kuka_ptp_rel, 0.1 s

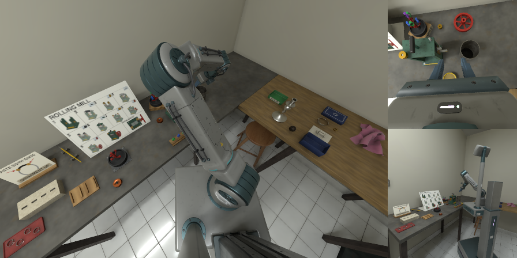R joints -49 45 -72 109 87 62 84, 629 60 1060, 45 33 -83, 57 -82 -1, 42. Torso joints 568. Base. Camera -8 145 1565, 53 -4 -85, -8 -100 0

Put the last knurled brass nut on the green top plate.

PTP_REL {A1 -0.33, A2 -0.21, A3 -0.20, A4 0.26, A5 -0.06, A6 -0.12, A7 -0.03}
SET_base({forward 20.6, left 0.5, turn_left 3.11})
